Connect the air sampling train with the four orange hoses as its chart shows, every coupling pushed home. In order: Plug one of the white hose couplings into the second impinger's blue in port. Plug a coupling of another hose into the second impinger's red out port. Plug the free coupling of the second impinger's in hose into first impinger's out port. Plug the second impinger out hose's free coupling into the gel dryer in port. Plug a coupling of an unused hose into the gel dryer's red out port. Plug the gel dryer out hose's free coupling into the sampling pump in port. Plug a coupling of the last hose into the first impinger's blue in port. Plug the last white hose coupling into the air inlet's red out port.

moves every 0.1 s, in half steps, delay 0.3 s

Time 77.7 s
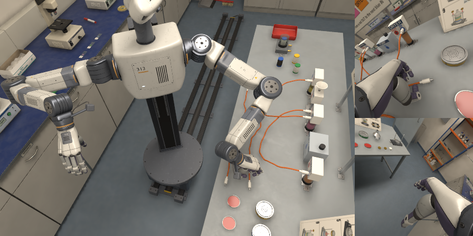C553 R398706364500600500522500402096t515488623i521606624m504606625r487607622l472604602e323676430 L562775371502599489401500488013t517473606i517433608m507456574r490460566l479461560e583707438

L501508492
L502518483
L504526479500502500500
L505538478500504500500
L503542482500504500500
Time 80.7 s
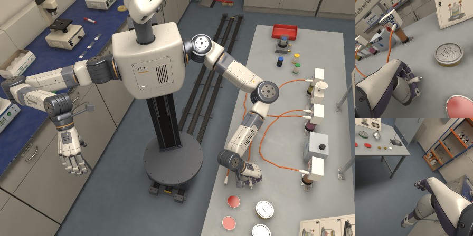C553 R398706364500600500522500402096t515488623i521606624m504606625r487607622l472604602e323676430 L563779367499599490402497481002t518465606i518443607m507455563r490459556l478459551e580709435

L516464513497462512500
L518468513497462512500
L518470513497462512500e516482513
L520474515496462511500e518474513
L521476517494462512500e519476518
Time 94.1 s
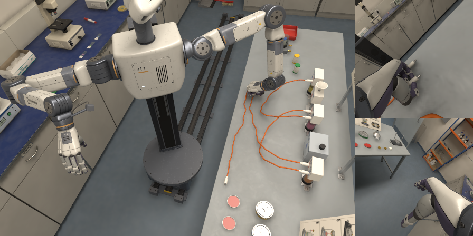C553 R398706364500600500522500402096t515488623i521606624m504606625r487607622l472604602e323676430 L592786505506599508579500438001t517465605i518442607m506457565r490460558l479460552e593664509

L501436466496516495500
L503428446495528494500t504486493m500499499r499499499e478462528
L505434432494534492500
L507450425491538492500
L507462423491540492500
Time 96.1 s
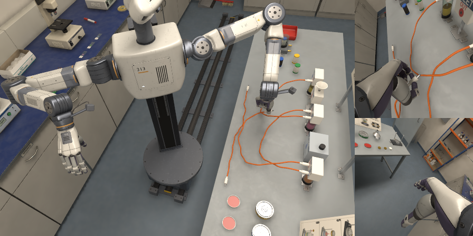C553 R398706364500600500522500402096t515488623i521606624m504606625r487607622l472604602e323676430 L596763447506594467486468406002t518465606i519442607m506455562r490458556l478459551e595667505

L504530399491530502500
L509534408493520501500
L514532428
L515524455
L511514481
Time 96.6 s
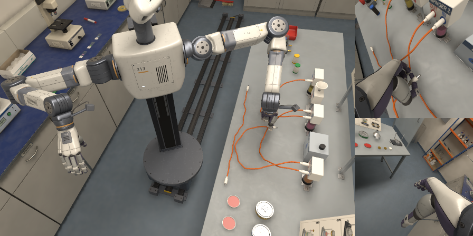C553 R398706364500600500522500402096t515488623i521606624m504606625r487607622l472604602e323676430 L596768424493591459461460417002t518465606i519442607m506455562r490458556l478459551e598680493

L505506496
hold
hold
hold
hold
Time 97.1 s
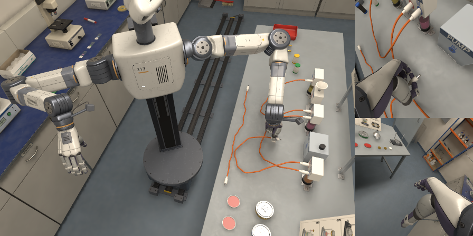C553 R398706364500600500522500402096t515488623i521606624m504606625r487607622l472604602e323676430 L598772416492590458459459419002t518465606i519442607m506455562r490458556l478459551e599685489

L535504490500502503500
L568508479500504503500
L591512470500504503500
L589512470
L575510476
L550506483
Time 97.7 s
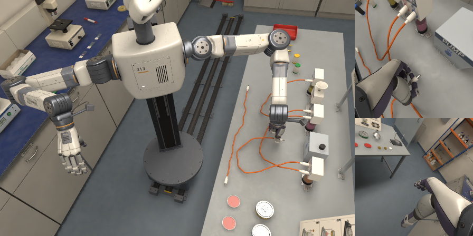C553 R398706364500600500522500402096t515488623i521606624m504606625r487607622l472604602e323676430 L606773414491590458458458419002t518465606i519442607m506455562r490458556l478459551e599687487

L527502492
hold
hold
hold
hold
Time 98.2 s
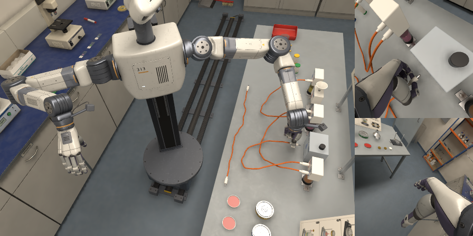C553 R398706364500600500522500402096t515488623i521606624m504606625r487607622l472604602e323676430 L620775409490590458458458420002t518465606i519442607m506455562r490458556l478459551e598690483

hold
L515500496502500499500
L528500490
L534500488
L528500490
L521500491499500498500
L515498493
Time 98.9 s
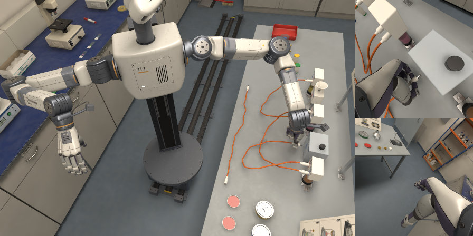C553 R398706364500600500522500402096t515488623i521606624m504606625r487607622l472604602e323676430 L622775408491590458458459420002t518465606i519442607m506455562r490458556l478459551e598691482

L511498494
hold
hold
L507500497
hold
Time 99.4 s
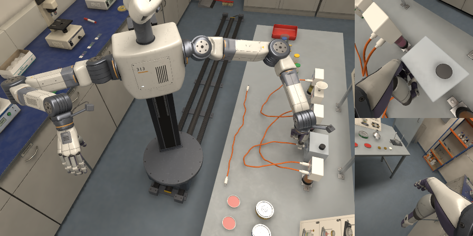C553 R398706364500600500522500402096t515488623i521606624m504606625r487607622l472604602e323676430 L626775407491590458457459420002t517465606i518442607m506455562r490458556l478459551e598693480

hold
L512498496501492502500t505480488i505520486m500500501r500499500
L517498492502486506500t505474483i506524481
L521498488502480509500t505474482e499506473
L521496488502480509500t506473481i507525480
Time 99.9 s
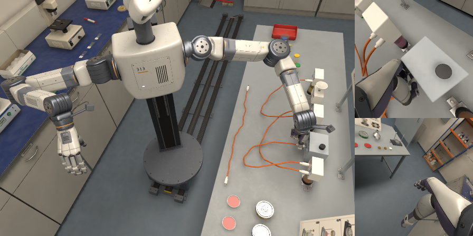C553 R398706364500600500522500402096t515488623i521606624m504606625r487607622l472604602e323676430 L627775407491590458457459420002t517465605i518442607m506455562r490458556l478459551e598693480

L523494487502482506500t507474482
L524496486502484506500t506474482i506526480
L526496487501488504500
hold
hold
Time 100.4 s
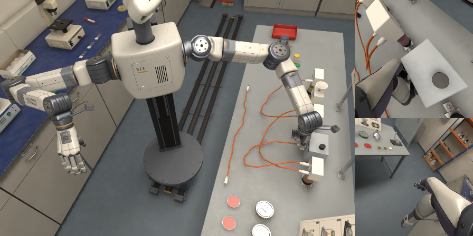C553 R398706364500600500522500402096t515488623i521606624m504606625r487607622l472604602e323676430 L628775406491591459473459413000t515463604i518442607m506455563r490457556l478459551e598695475

L517498492
hold
L513500494499510498500
L506500501497522493500
L497502505497530490500
L492504509497534490500
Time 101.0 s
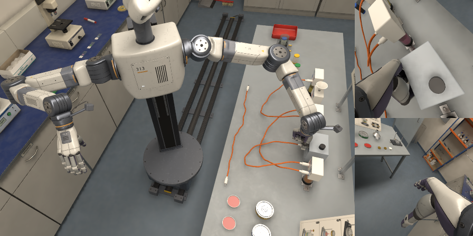C553 R398706364500600500522500402096t515488623i521606624m504606625r487607622l472604602e323676430 L629775405493591459478459412000t513461604i518441608m506455563r490457556l478459551e598695474

L490504510497528493500t503487493i503516491
Lt498500500i500501500
Lt496501499i499498500
L494504505t496503501i499496500
Lt497507500i499493499m500501503r500501502l500501501
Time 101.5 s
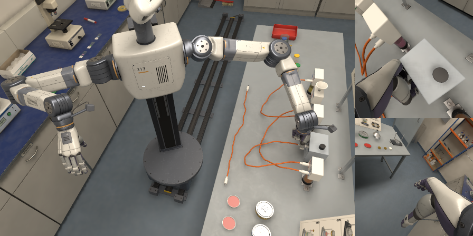C553 R398706364500600500522500402096t515488623i521606624m504606625r487607622l472604602e323676430 L628775406493590457458458419000t518463605i519441608m506455563r490457556l478459551e598692480

Lt500509501i500493499m500501506r500502504l500501504
Lt502508501i500496499m500502507r500501503l500501503
Lt503503501m500501507r500501507l501501505
Lt502499500i500501500m500500505l501501504
Lt501498500r500501505l501501504
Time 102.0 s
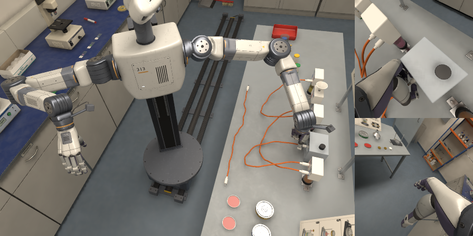C553 R398706364500600500522500402096t515488623i521606624m504606625r487607622l472604602e323676430 L627776407491590458456458420013t515472606i518433608m506456567r490459559l478460554e598691480

L495494504
L484486513m500500501
L465474530502496499500l500500501
L449462551506486498500
L441456570507476497500
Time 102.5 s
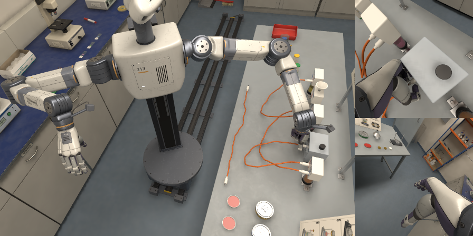C553 R398706364500600500522500402096t515488623i521606624m504606625r487607622l472604602e323676430 L627775407491590458456458421013t517473606i518433608m506456574r490460566l479461559e598690482

L440456584510468497500
L446464592512464498500
L454474596512462498500
L461482595513460500500
L467486593514460499500
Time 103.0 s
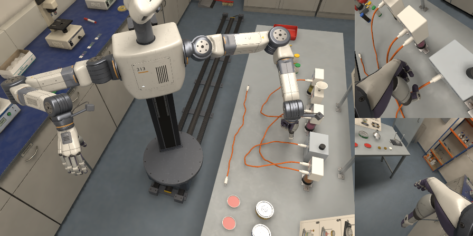C553 R398706364500600500522500402096t515488623i521606624m504606625r487607622l472604602e323676430 L616767420499592461466463414013t517473606i518433608m506457574r490460566l478461560e598682491

L469490589516458500500
L468494587514460502500
L468496585512460503500
L469496586512460503500
L468498585512460503500e484470531
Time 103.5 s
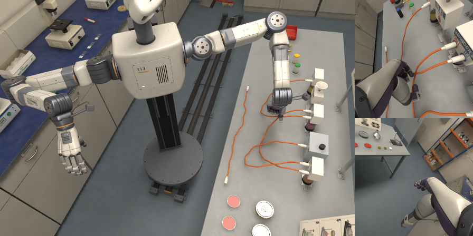C553 R398706364500600500522500402096t515488623i521606624m504606625r487607622l472604602e323676430 L606762445512596474500474403013t517473606i518433608m506457574r490460566l478461560e595669503

L467502583514460504500
L467504583512460506500
L465504587512460506500
L463506591511460507500
L460508594512460508500
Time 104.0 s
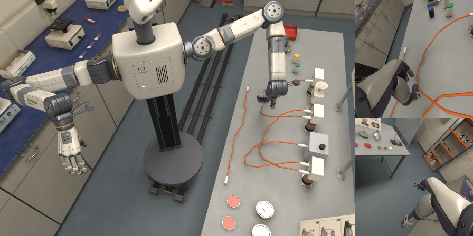C553 R398706364500600500522500402096t515488623i521606624m504606625r487607622l472604602e323676430 L598762466516598489532484407013t517473606i518433608m506457574r490460566l478461560e592661510

L458512598512460508500e478470530
L455516603509462508500
L455524603508468507500
L453532602505476506500
L461538585504486505500
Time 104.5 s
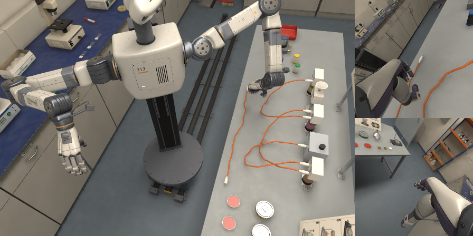C553 R398706364500600500522500402096t515488623i521606624m504606625r487607622l472604602e323676430 L588764490512599503562495422013t517473606i518433608m506457574r490460566l478461560e586652517

L472542561
L485538535
L494526515
hold
hold
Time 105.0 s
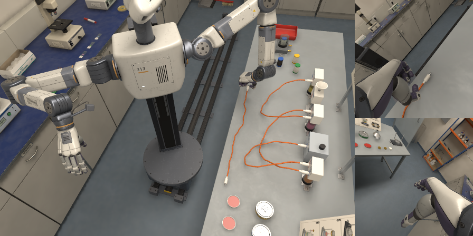C553 R398706364500600500522500402096t515488623i521606624m504606625r487607622l472604602e323676430 L579772510508599508573500432013t517473606i518433608m506457574r490460566l478461560e586651516

hold
L503504503
L509508508
L514518514500498500500
L518526519
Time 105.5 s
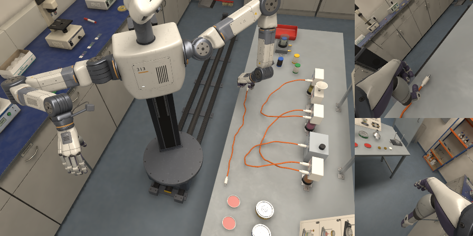C553 R398706364500600500522500402096t515488623i521606624m504606625r487607622l472604602e323676430 L579775511508599508573500432013t517473606i518433608m506457574r490460566l478461560e587652516

L517536517500498500500
L514542514500498500500e515534490
L506540508
L503530503t500495500i500505500
L500518500
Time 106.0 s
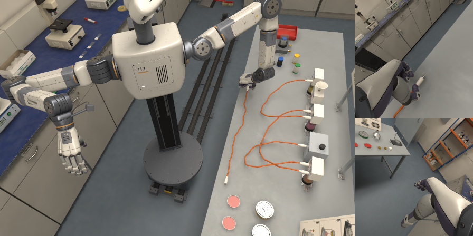C553 R398706364500600500522500402096t515488623i521606624m504606625r487607622l472604602e323676430 L582779514508599508574500433013t517473606i518433608m506457574r490460566l478461560e588655514

L500508500i500505500
Li500505500
Li500505500
Lt500501499i500502499
Lt501494496i501506496m500500498r500500498l501499498
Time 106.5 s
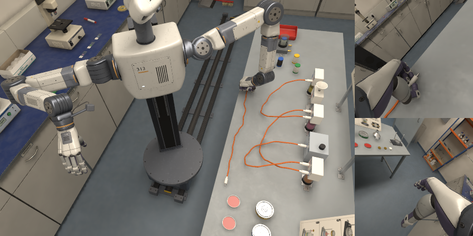C553 R398706364500600500522500402096t515488623i521606624m504606625r487607622l472604602e323676430 L583786515507599508574500433006t517468606i518438608m506457574r490460566l478461560e591661512

Lt502488493i502511493m500500497r500500497
L499500498t502487493i503512493m500500497l501499497
Lt502487494i503512494m500500497r500500497
L500500500t502488495i502513494m500500497r500500497l500500498
Lt502488496m500500497l500500498
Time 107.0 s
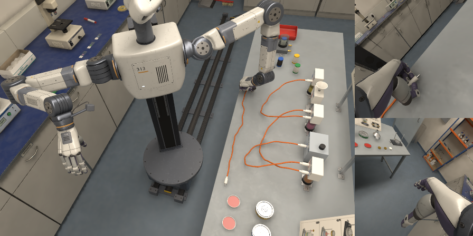C553 R398706364500600500522500402096t515488623i521606624m504606625r487607622l472604602e323676430 L583786515507599508574500433002t518466604i519442606m506457572r490460564l479460558e591661512

Lm500500497r500500497l500500498
L500500500t503488495m500500497l500499498
hold
Lt503487493m500500497r500499497l500499498
hold
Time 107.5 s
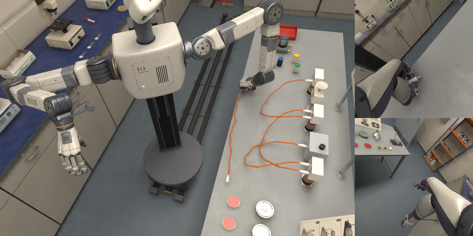C553 R398706364500600500522500402096t515488623i521606624m504606625r487607622l472604602e323676430 L583786515507599508574500433000t517465605i519442607m506457568r490460560l479460555e591661512

hold
Lm500499499r500499499l500499499
hold
hold
L500486500m500499499r500498499
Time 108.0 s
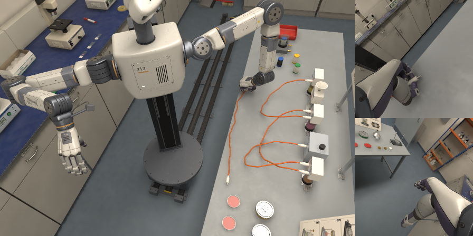C553 R398706364500600500522500402096t515488623i521606624m504606625r487607622l472604602e323676430 L583786515507599508574500433001t518465605i519442607m506456563r490458557l478458551e591661512

L503468500500504500500
L510452502496514498500
L515444503493526495500
L522442502491534492500
L528448503491538492500e464448526
L534456504489540493500
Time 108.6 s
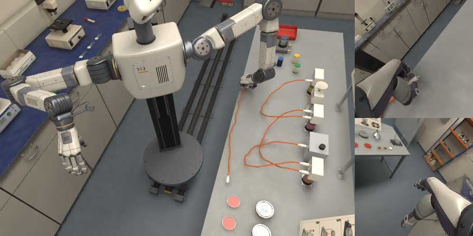C553 R398706364500600500522500402096t515488623i521606624m504606625r487607622l472604602e323676430 L584780516508599506570498429002t518465605i519442607m506455562r490457556l478458551e589656514

L537462504489540493500
L539468504489538493500
L539472504488538494500
L541476506488538494500
L541478506488538494500
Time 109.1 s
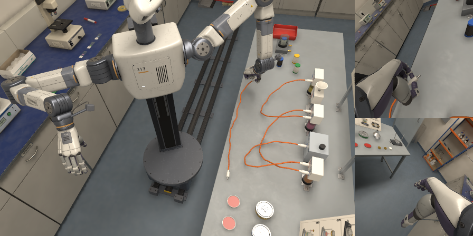C553 R398706364500600500522500402096t515488623i521606624m504606625r487607622l472604602e323676430 L591768516515599494544488411002t518465605i519442607m506455562r490457556l478458551e580644520

L542482505488538497500
L545486505488538497500e478484518
L548488505488538497500t502488495i503514492
L549490507486538498500
L549492507487540500500
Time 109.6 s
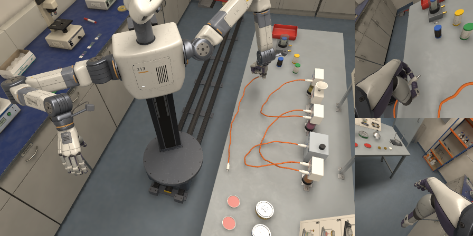C553 R398706364500600500522500402096t515488623i521606624m504606625r487607622l472604602e323676430 L602763516514597479513477404002t518465605i519442607m506455562r490457556l478458551e574636523

L551492506487540500500
L553490506487540503500t502487493i503513492
L557486508487538503500e489510522
L564484510487538503500e483522537
L567484510488536502500e484536547
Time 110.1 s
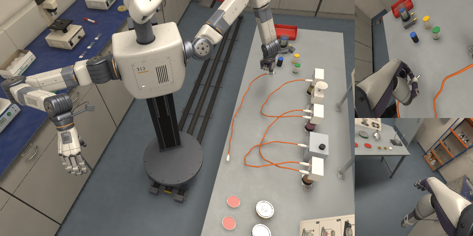C553 R398706364500600500522500402096t515488623i521606624m504606625r487607622l472604602e323676430 L613760517505594465482466408002t519466606i519443607m506455562r490457556l478458551e571634525

L565492504494524502500
L558500499
L537506496
L517506496
L504502499
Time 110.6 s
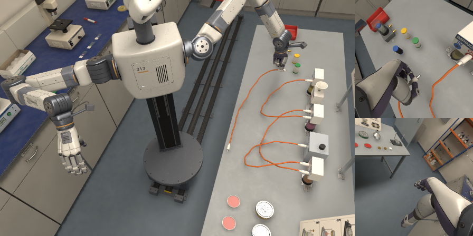C553 R398706364500600500522500402096t515488623i521606624m504606625r487607622l472604602e323676430 L628757519492590457460458418002t519466606i519443607m506455562r490457556l478458551e568640533

hold
hold
hold
hold
hold
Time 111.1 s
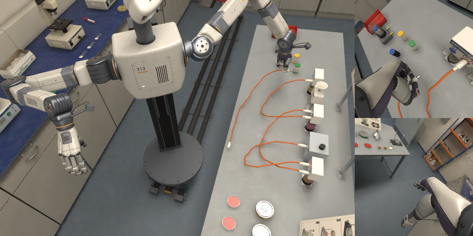C553 R398706364500600500522500402096t515488623i521606624m504606625r487607622l472604602e323676430 L632758518492590458460458418002t519466606i519443607m506455562r490457556l478458551e571643532

Lt500487493
L518502493500502503500
L552508484502504506500
L578512473503504507500
L592514467
L583512469
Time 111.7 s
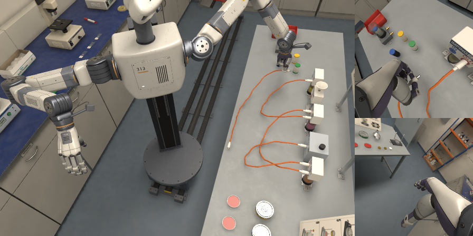C553 R398706364500600500522500402096t515488623i521606624m504606625r487607622l472604602e323676430 L633758518492590458460458419002t518466606i519443607m506455562r490457556l478458551e571644532

L562508478500500500500
L535504490
L517500496
L504500499
hold
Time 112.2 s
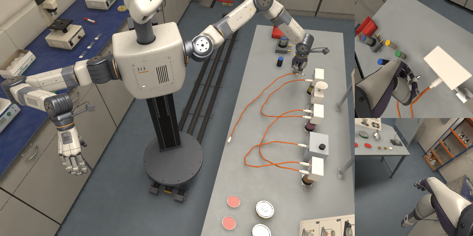C553 R399706364500600500522500402096t515488623i521606624m504606625r487607622l472604602e323676430 L652761511488590459460458419002t518466606i519443607m506455562r490457556l478458551e583657525

hold
hold
hold
L516500497502492506500
L529500492503484510500
L536500487503486510500
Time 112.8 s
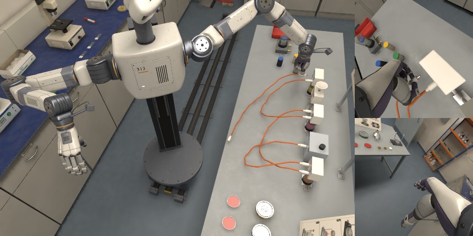C553 R398706364500600500522500402096t515488623i521606624m504606625r487607622l472604602e323676430 L653761511488591459460458419002t518466606i519443607m506455562r490457556l478458551e583657525

L530500489
L522498492
L516498495
hold
hold
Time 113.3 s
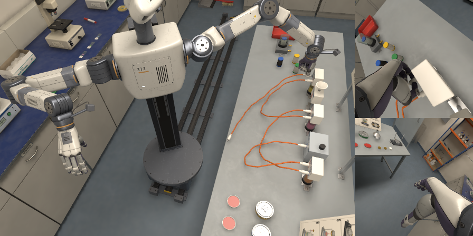C553 R399706364500600500522500402096t515488623i521606624m504606625r487607622l472604602e323676430 L659761509486591460468458415002t517465606i519443607m506455562r490457556l478458551e588663519

L508502494
hold
hold
hold
L511500491501496502500t505480488i504519486m500500501
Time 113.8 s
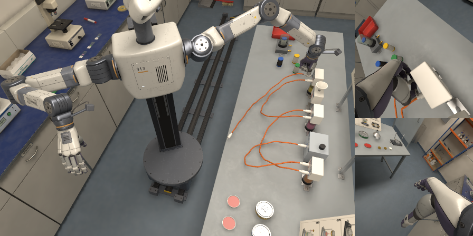C553 R398706364500600500522500402096t515488623i521606624m504606625r487607622l472604602e323676430 L660761509486591460469458415002t516465605i519443607m506455562r490457556l478458551e588663518

L517500489501490504500t506475483i506523481
L521500488502486506500t506474483i506524481
L523500487502486506500t507473482i506525480
L526498484501486504500t507474482
L527500483501486504500m500500499
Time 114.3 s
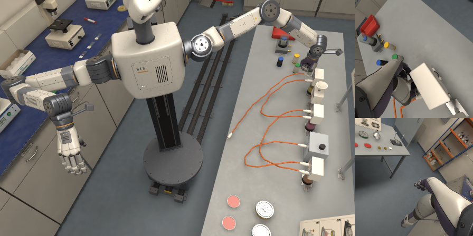C553 R398706364500600500522500402096t515488623i521606624m504606625r487607622l472604602e323676430 L661761509486591460475458413000t515464605i519443607m506455563r490457556l478458551e590665516

L526500484500490503500
hold
hold
hold
hold
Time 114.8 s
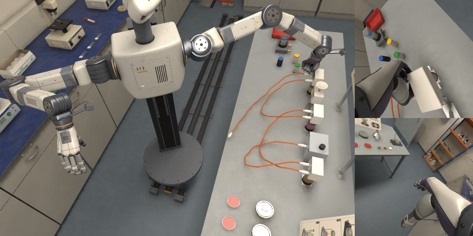C553 R398706364500600500522500402096t515488623i521606624m504606625r487607622l472604602e323676430 L663761508486591460485459410000t510462604i518442608m506455562r490457556l478458551e592668512

hold
L508502494498510494500t506487493i503516491
L500504497497518493500t500500501i500501500
L494504499497522493500t500502500i500498500
L493504501497516493500t500504499i499496499e484486525
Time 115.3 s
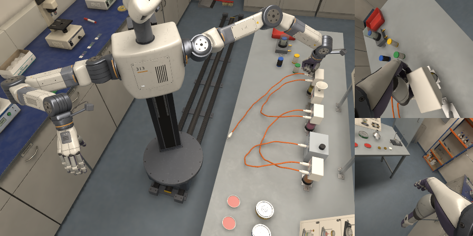C553 R398706364500600500522500402096t515488623i521606624m504606625r487607622l472604602e323676430 L663760508487591460483458411000t510462604i518442608m506455562r490457556l478458551e592667513

L487504503497500487500t502506501i500496499m500501503r500501502l500501501
L483502508496484483500t505506501i499496499m500501506r500504504l501503503
L479500509497474480500t506504502i500498500r500501505l500501503
L481500508495472481500t506500501i500501500m500501509r500501508l501502507
L479502506499468493500t503496499i501505498m500501506r500500506l501501505
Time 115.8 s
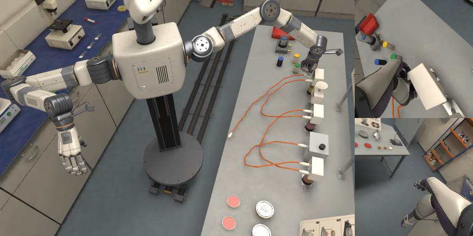C553 R398706364500600500522500402096t515488623i521606624m504606625r487607622l472604602e323676430 L661761508494591458474458413008t512469606i518436608m506456565r490458558l478459552e588662519

L479502506502466506500t501496500i500505500m500500505r500501505l501501504
L483502504504472512500t500496500i500505500
L488502502503480510500t500502501i500504501
L494502502t500503500i501505500
L497500500500496503500i501505500
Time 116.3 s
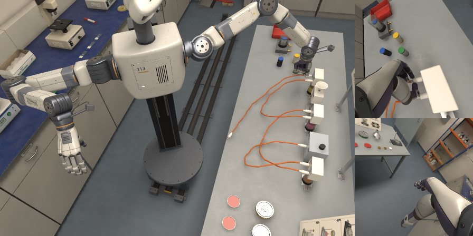C553 R398706364500600500522500402096t515488623i521606624m504606625r487607622l472604602e323676430 L657762510508591459496459409004t517467606i518440608m506457574r490460566l479461559e586657519

Lt501494497i501505497m500500499r500500499l500500499
L502498499t502486494i502510493m500500497r500500497l500500498
L507498497t502481491i503514490l501500497
L513498494t502486494i502512493m500500497r500500497
L518498491t502486493i502513492m500500497r500500497l501499497
